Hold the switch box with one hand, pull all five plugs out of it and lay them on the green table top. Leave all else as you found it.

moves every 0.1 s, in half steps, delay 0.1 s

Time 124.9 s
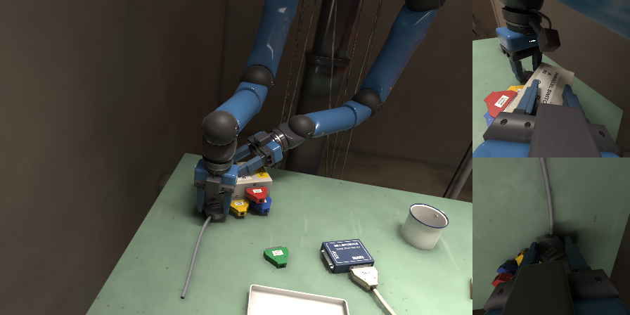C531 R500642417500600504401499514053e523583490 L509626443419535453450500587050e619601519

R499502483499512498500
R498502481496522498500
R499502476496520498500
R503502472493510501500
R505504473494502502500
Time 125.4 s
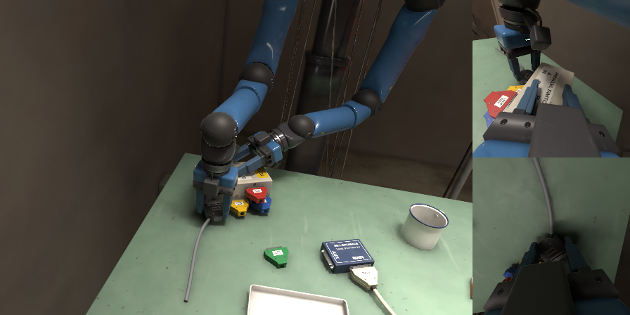C531 R500642414501600503403500525053e522581488 L509626442419535453450500586050e619601518

R500504484496498501500
R498502494 L504542505
R496504501 L502542506
hold
R499504496 L506542501
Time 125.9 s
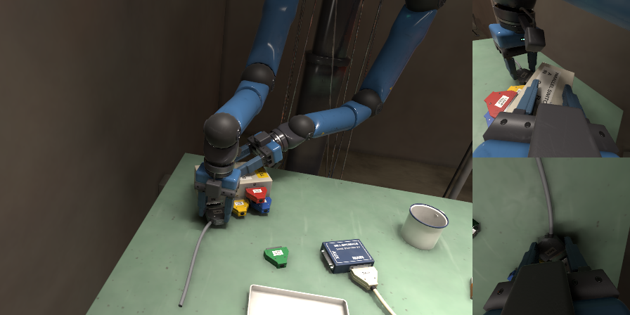C531 R501642412500600500403500524053e523581488 L508626443419535453450500587050e619601518

hold
L506542501
hold
hold
R495504497
R482502494497500500500
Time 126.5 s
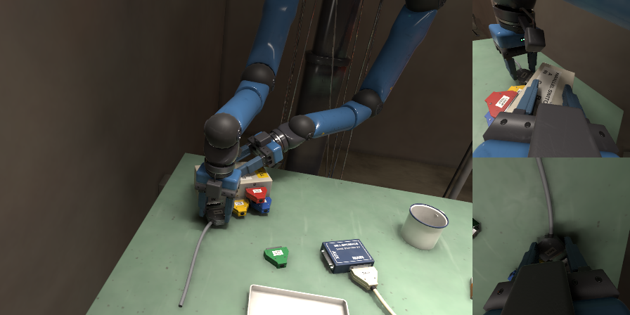C531 R501642412500600500403500524053e523580488 L509626442419535453450500587050e619601518

R462500487491500502500
R436500487488500504500
R412500495487500506500
R408504516
R422508549500500500500
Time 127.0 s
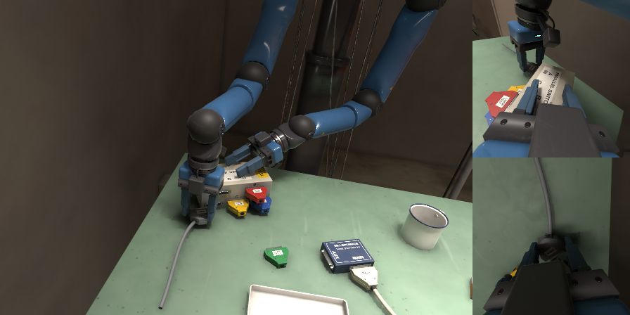C531 R491642410498600493403499524053e518580489 L509626442419534453450500587050e619601518

R444512565506500498500
R464512561508500497500
R479512542508500497500 L505542503
R491514517
R496514501503500500515
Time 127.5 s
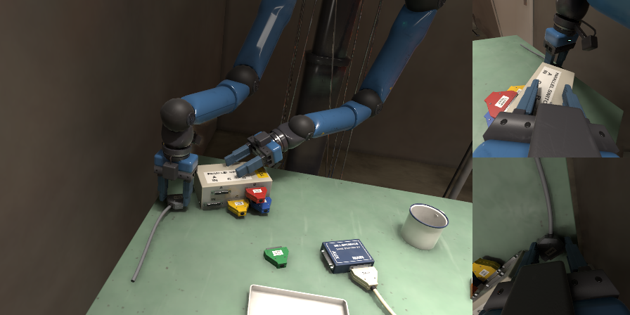C531 R474643425499600495403500524053e512586498 L509626442419535453450500587050e619601518

hold
hold
hold
hold
hold
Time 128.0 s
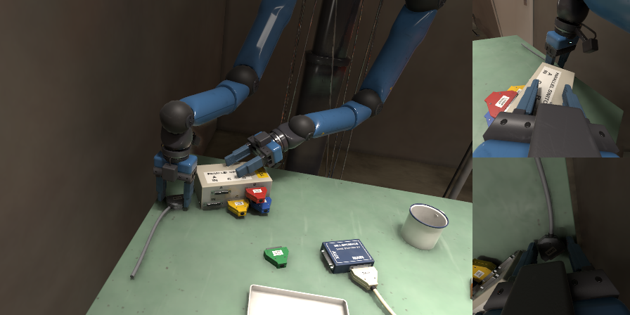C531 R474645426499600496403500524067e512586498 L509626442419535453450500587050e619601518

hold
hold
R500484500 L504520502
R502466499 L508502504505502491500
R511460476499492498500 L525494509503512498500
R528460452497482500500 L546490513499522506500
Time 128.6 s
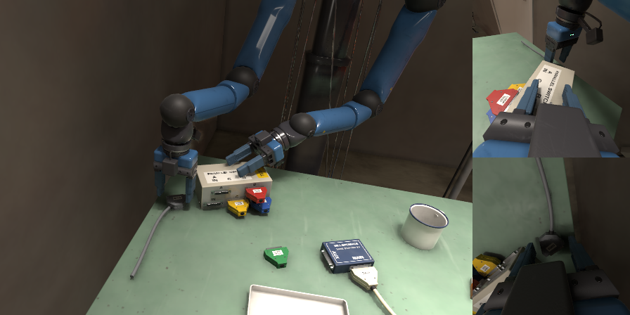C531 R474641426499600496403500524068e513587499 L510626443420538454450500587050e620602519

R556458448496478501500 L562494517495528509500
R578462457494476499500 L567498521496530511500
R590470472494478499500 L555500518496524511500
R597478490494478499500 L534506511496518508500
R598486504494478499500 L515516506
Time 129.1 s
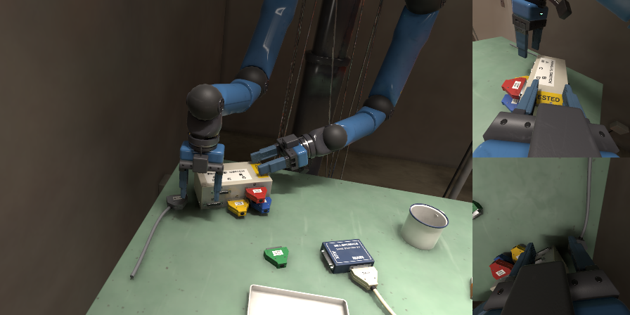C531 R494630414500600491400501502068e519584493 L525625447408529475474500596050e632606522

R596494516496478498500 L504522502
R595500524497478500500 L501528502
R593504531496478501500 L502536503
R581508535496478498500 L502538503
R563514534496478498500 L501540502
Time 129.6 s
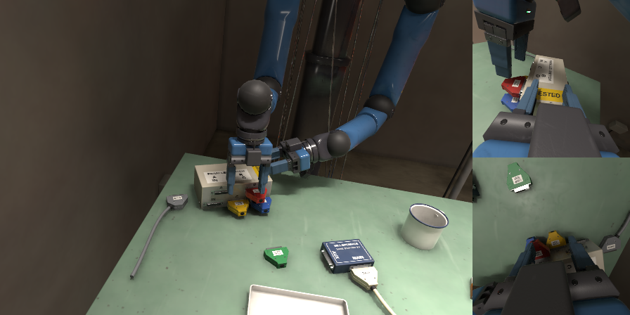C531 R521628421502599486402500480068e532594502 L526626448406524476476500597050e632606522

R533526525499486498500
R506536513
R494532505
R494522502 L502540503
R496512501
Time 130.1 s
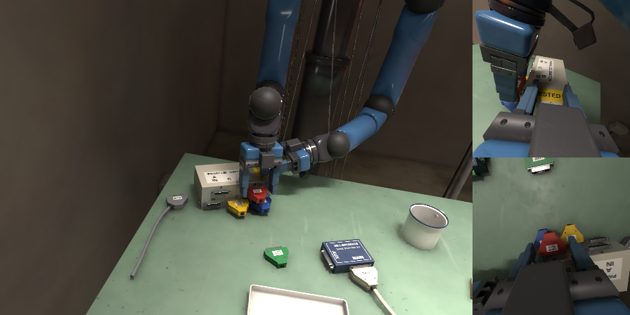C531 R527634427504599485404500472068e535599510 L526626448406523476476500597050e632606522

hold
hold
R499504496500500500474
hold
hold
R496502495
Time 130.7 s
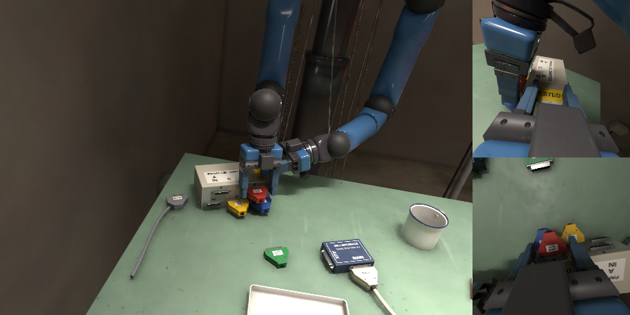C531 R527635427504599485404500472068e535600511 L526626448406523476476500597050e633606522

hold
hold
hold
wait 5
R498504494502508499500
R497504490502516499500
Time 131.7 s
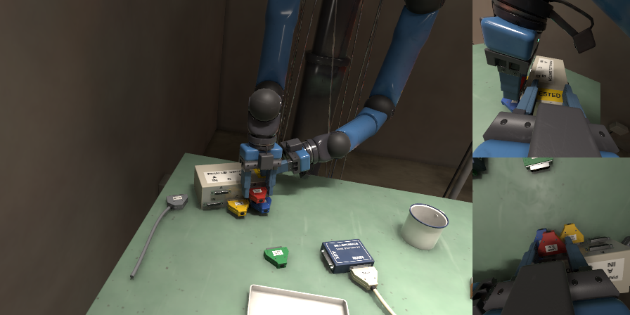C531 R526635427504599485404500472054e535600511 L526626448406523476476500597050e633606522

R497504487500520500500
R497504487499518498500
R500504484499504498500
R505504483497488500500
R505504481497480500500
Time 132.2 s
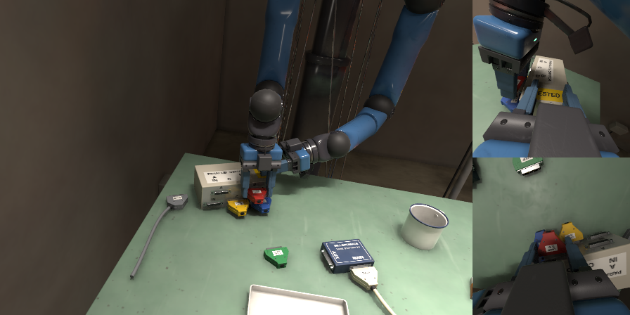C531 R526635427503599486401500483054e535599510 L526626448406523476476500597050e632606522

R507504477497482500500
R508502471 L502540499
R505504473
R500504484
L502540506
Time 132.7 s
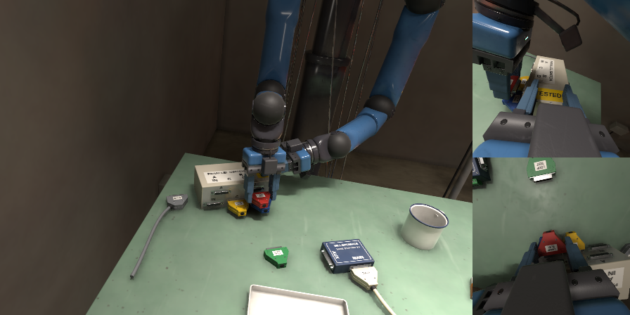C531 R528635423504599485404499472054e536598507 L526626447406523476475500597050e633606522

hold
hold
R510504477502500499500
R525508457 L501540502
R541514445
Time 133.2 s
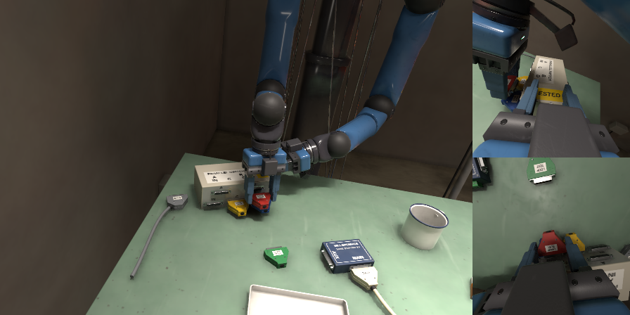C531 R528635422504599485404500472054e536597505 L526626448406523476476500597050e633606522

R554522439
R563530440
R561534445
R549536456
R534534468
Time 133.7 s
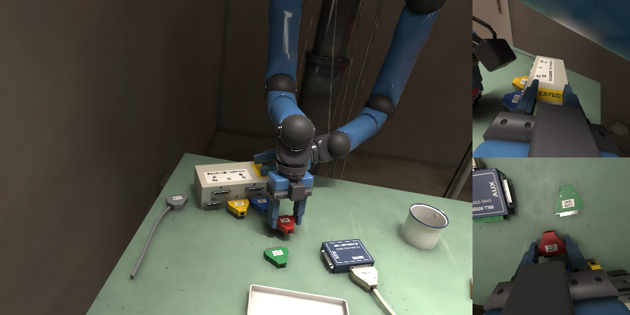C531 R544641406504599486404500472054e542588493 L526626447406523476476500597050e632606522

R514526482
R501518492499500498514
hold
hold
hold
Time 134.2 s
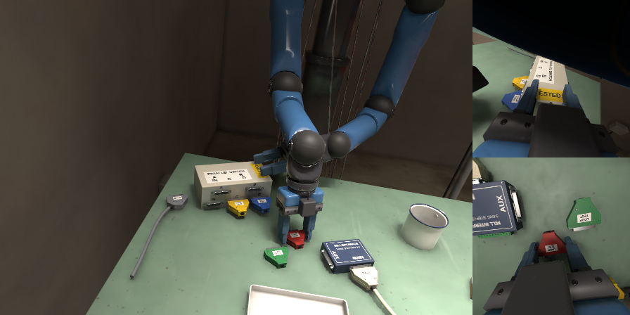C531 R549647402505599485404500472057e544585490 L526626447406523476476500597050e633606522

hold
hold
R497484500
R495468507503498500497
R488470520505486503500
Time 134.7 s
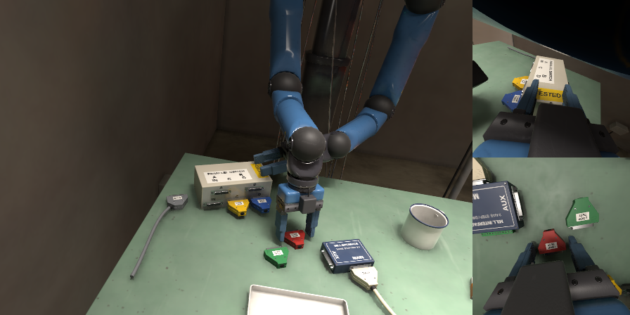C531 R549643402504599485404500472068e544586490 L526626447406523476476500597050e632606522

R478478533509474505500
R469482545512468506500
R464484551512466506500
R461490557512466506500
R461494557512466506500
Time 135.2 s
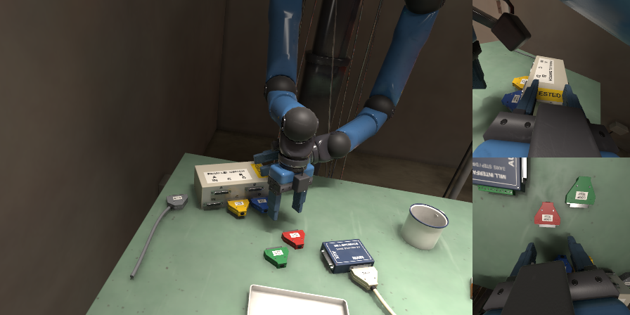C531 R543637413502600493413498450065e541590496 L526626447406523476476500597050e632606522

R463500550512466506500
R468510540512470506500
R479524525508482504500
R485534510
R490532503
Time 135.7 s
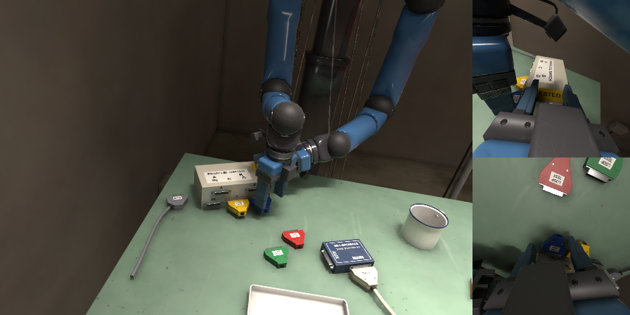C531 R535639426498600502431500428065e539595502 L526626447406523476476500597050e632606522

R491524502
R494512499
hold
R499502496500500500477
hold
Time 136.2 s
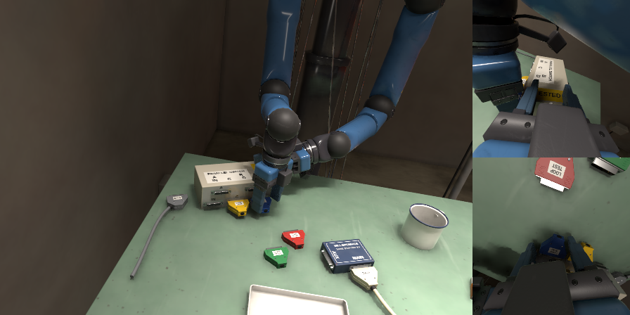C531 R533642427498600502430500428065e539596504 L526626447406523476476500597050e632606522

hold
hold
hold
hold
R498504497
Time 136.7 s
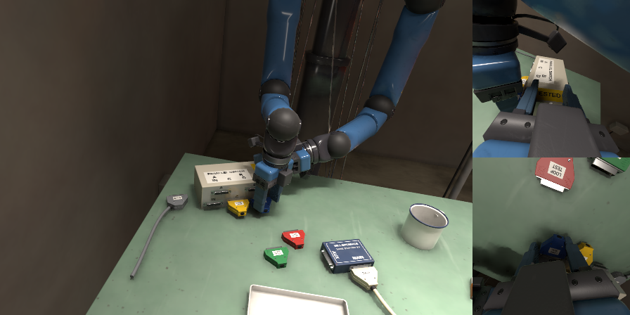C531 R533642427498600502430500428054e539596504 L526626447406523476476500597050e632606522

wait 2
R497504492502508499500
R496504488502516499500
R494504487500520500500
R495504484498518501500
R498504484500502500500
R503502485497486500500
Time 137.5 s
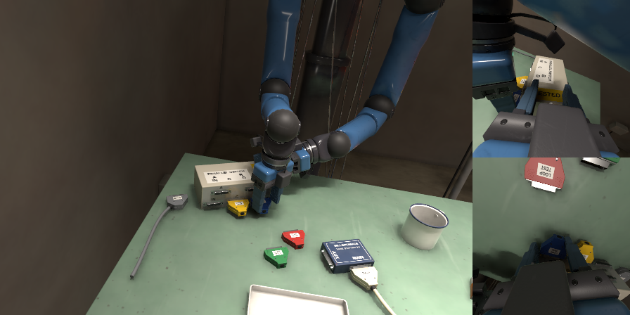C531 R533642426498600504423501436054e539595502 L526626448406523476476500597050e633606522

R506502482496480498500
R507502479496480498500
R506502472 L501540502
R505504471497498500500
R500504484
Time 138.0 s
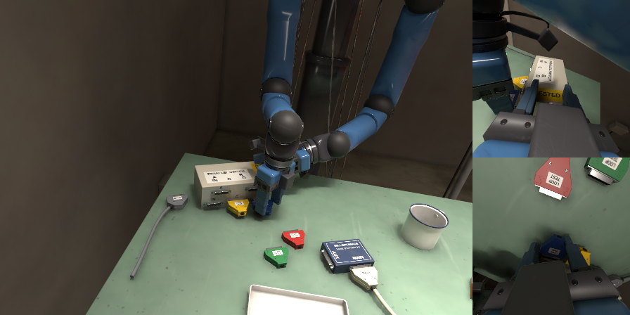C531 R535642424498600502431500428054e539594501 L526626448406524476475500597050e633606522

R498502494 L501540504
hold
hold
R511504489
R528506483
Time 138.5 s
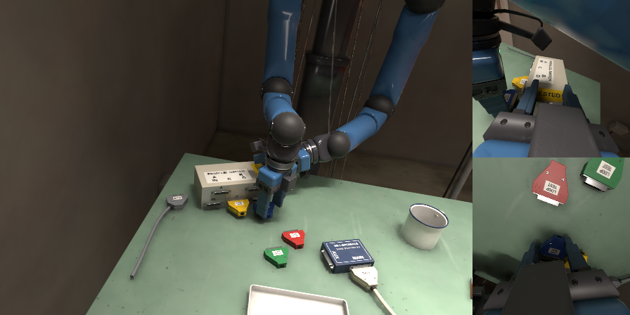C531 R535642422498600502431500428054e539593499 L526626448406523476476500597050e633606522

R546506484
R557508485
R551510490
R538510493502500499500
R519512495
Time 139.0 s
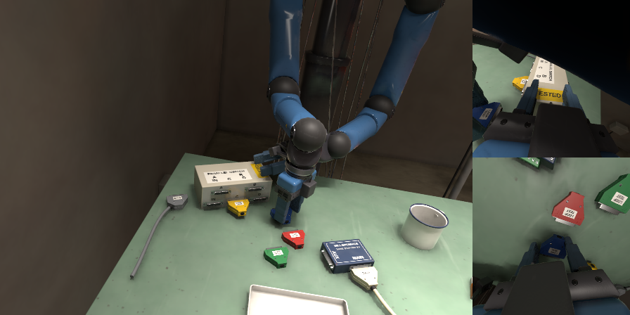C531 R547643419497600502431500428054e545591497 L526626447406523476476500597050e632606522

R505514496500500500514
hold
hold
hold
hold
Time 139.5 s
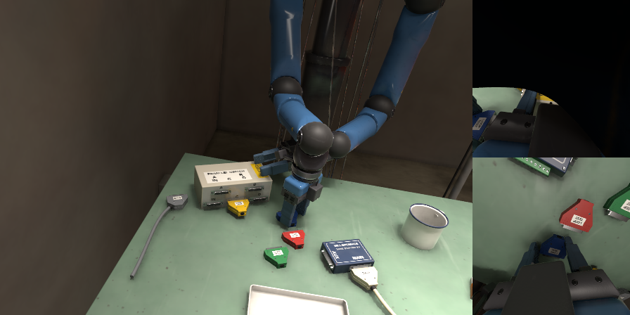C531 R550645419497600502431500428061e546591497 L526626447406523476476500597050e632606522

hold
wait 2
R501484494
R498466491500502500500
R473466491494514499500
R443474496489528499500 L501538504
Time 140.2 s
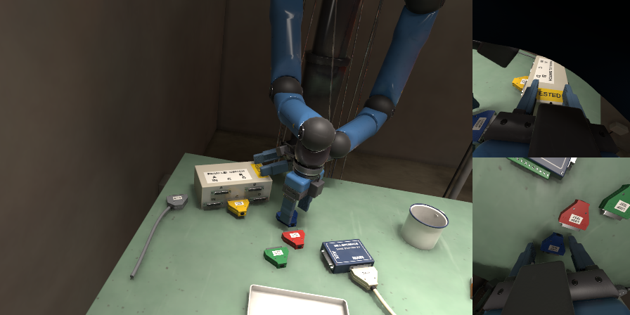C531 R551642419497600502430500428068e546590496 L526626447406523476476500597050e632606522

R423482502486532501500 L501532504
R410488505486532501500 L500522503
R407494507486532501500 L500514503
R408500509486532501500 L500508500
R417506507487532503500 L500506500
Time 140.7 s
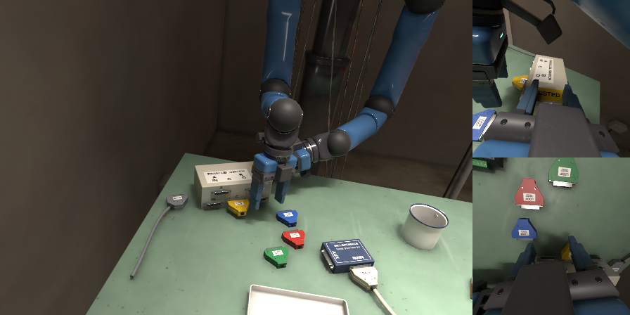C531 R530635419496599490412491452068e538595503 L526626448406526477476500597050e633606522

R431510506487530503500
R462522510491520502500
R491532512
R505530509
R504520505
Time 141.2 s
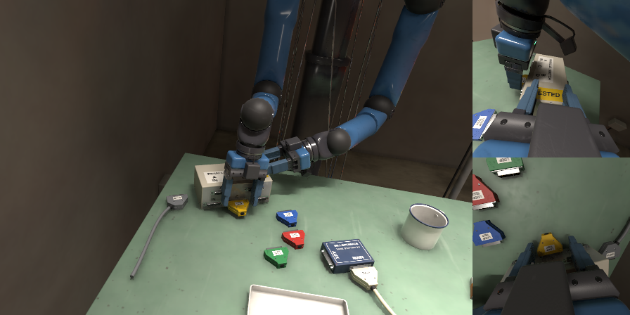C531 R515639422492598482405487473068e534599510 L526626448407527477476500597050e633606522

R502510503
hold
hold
R498502501500500500474
hold
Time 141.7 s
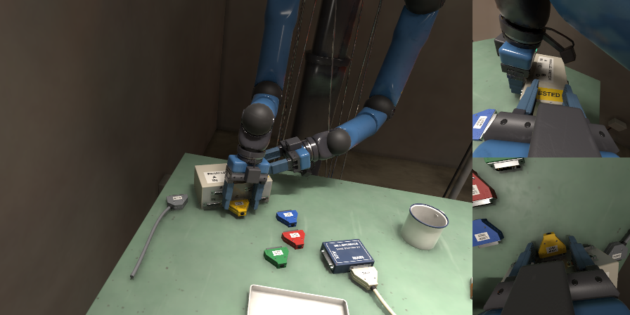C531 R516643423491598482405487473068e534600511 L526626448407527477476500597050e633606522

hold
hold
L500506500
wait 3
R498502484 L499506486
R498504466 L499506470
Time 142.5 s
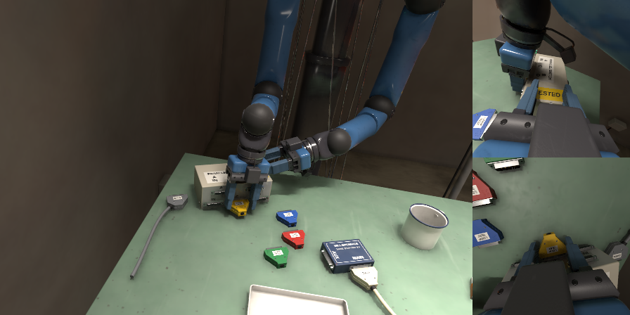C531 R516643423491598482405486473055e534600511 L527626448407527477476500597050e633606522

R497504444 L498506453
R498504433 L499506440
R500504426 L498506433
R501504428 L499506434
R501504440 L501506446
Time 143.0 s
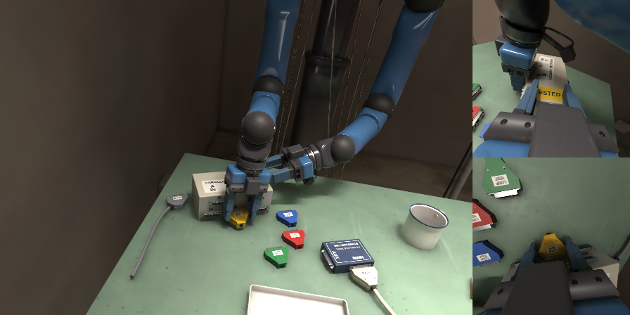C531 R515643410491598483405487473055e533592499 L526626435407528477476500597050e628602513

R501502453 L500510462
R501502472 L498522478
L499536493
L501540502
hold
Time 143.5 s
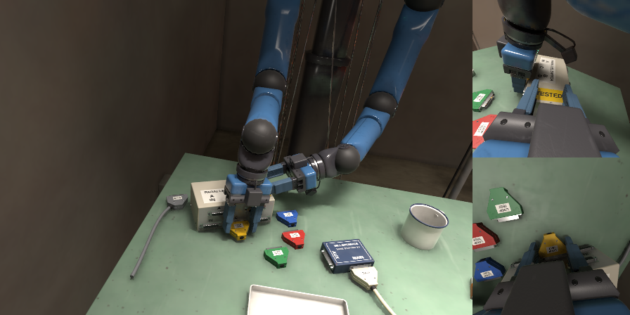C531 R515643402491598483405487473055e532585491 L526626426406525477476500597050e625598505

hold
L501540502
hold
R499502488498506501500
R497502487498514501500
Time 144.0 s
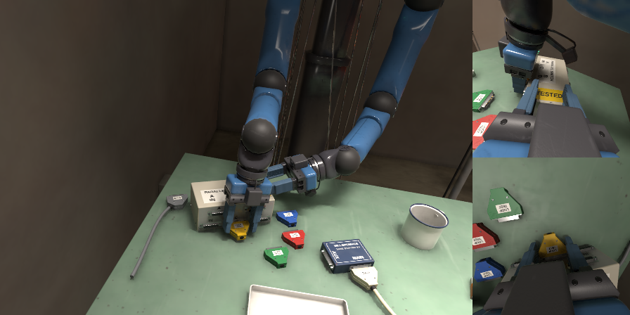C531 R515643402491598483404487473055e532585491 L526626426406524476476500597050e625598505

R496502485498520501500
R496502482497520500500
R501502482497504500500
R505502481497486500500
R508502478497480500500
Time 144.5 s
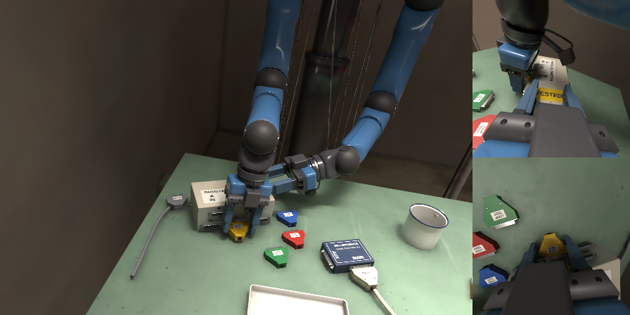C531 R515643402489598484403486482055e532584489 L526626426406524476476500597050e625598505

R507502474497480500500
R508502468496490498500 L501540502503502490500
R505504473499500498500
R500504484
L502540506
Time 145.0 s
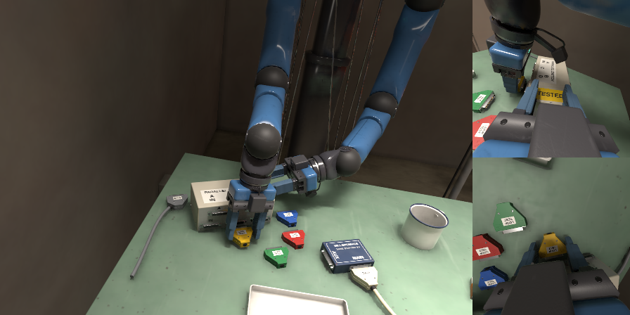C531 R517643397491598482405486473055e533581486 L526626426406523477476500597050e625598505

R498502497
L501540504
R501504494
R513506494500500500500
R528508493497500500500 L501540504
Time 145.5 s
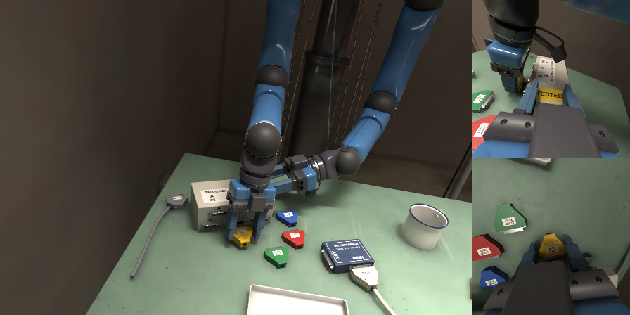C531 R518643397491598481405486473055e533581486 L526626426406524477476500597050e625598505

R535512493
R533512494499500498500
R519514495499500498500
R505516496499500498513
hold
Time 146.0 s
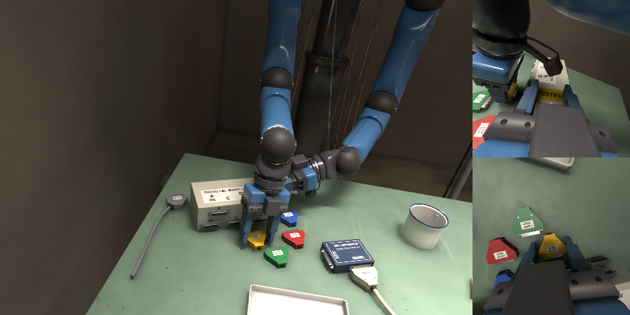C531 R525645396492597479405486473055e536583487 L526626426406524477476500597050e625598505

hold
hold
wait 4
R498506494
hold
hold
